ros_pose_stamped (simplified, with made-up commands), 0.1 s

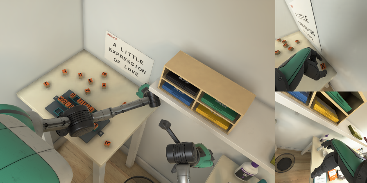R 544 -54 273, 0 0 -100, 100 0 0, 96, tips 15 -12 123, 21 106 124, 4 106 125, -13 107 122, -28 104 102. L 696 378 38, 45 5 -89, 11 -99 0, 22, tips 15 -21 124, 15 -73 126, 6 -44 74, -10 -40 66, -21 -39 59. Base. Camera 132 -235 1060, 39 50 -77, 87 -47 13
right_pose: {position: {x: 0.5436, y: -0.0537, z: 0.2731}, orientation: {x: -0.707, y: -0.707, z: 0.000, w: 0.000}}
right_gripper: {position: 0.0960}
right_thumb: {thumb_x: 0.0150, thumb_y: -0.0120, thumb_z: 0.1231}
right_index: {index_x: 0.0211, index_y: 0.1056, index_z: 0.1242}
right_middle: {middle_x: 0.0040, middle_y: 0.1063, middle_z: 0.1253}
right_ring: {ring_x: -0.0125, ring_y: 0.1067, ring_z: 0.1216}
right_little: {little_x: -0.0281, little_y: 0.1044, little_z: 0.1022}
left_pose: {position: {x: 0.6963, y: 0.3779, z: 0.0379}, orientation: {x: -0.971, y: -0.053, z: -0.233, w: 0.012}}
left_gripper: {position: 0.0219}
left_thumb: {thumb_x: 0.0150, thumb_y: -0.0212, thumb_z: 0.1244}
left_index: {index_x: 0.0154, index_y: -0.0726, index_z: 0.1257}
left_middle: {middle_x: 0.0060, middle_y: -0.0437, middle_z: 0.0743}
left_ring: {ring_x: -0.0099, ring_y: -0.0404, ring_z: 0.0658}
left_little: {little_x: -0.0212, little_y: -0.0387, little_z: 0.0593}
base: {forward: 0.0000, left: 0.0000, turn_left: 0.000}

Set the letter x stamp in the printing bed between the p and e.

right_pose: {position: {x: 0.5435, y: -0.0537, z: 0.2731}, orientation: {x: -0.707, y: -0.707, z: 0.000, w: 0.000}}
left_pose: {position: {x: 0.6966, y: 0.3779, z: 0.0354}, orientation: {x: -0.971, y: -0.053, z: -0.233, w: 0.012}}
left_gripper: {position: 0.0165}
left_thumb: {thumb_x: 0.0150, thumb_y: -0.0262, thumb_z: 0.1244}
left_index: {index_x: 0.0154, index_y: -0.0666, index_z: 0.1257}
left_middle: {middle_x: 0.0057, middle_y: -0.0440, middle_z: 0.0741}
left_ring: {ring_x: -0.0099, ring_y: -0.0404, ring_z: 0.0654}
left_little: {little_x: -0.0209, little_y: -0.0386, little_z: 0.0591}
base: {forward: 0.0002, left: -0.0002, turn_left: 0.000}
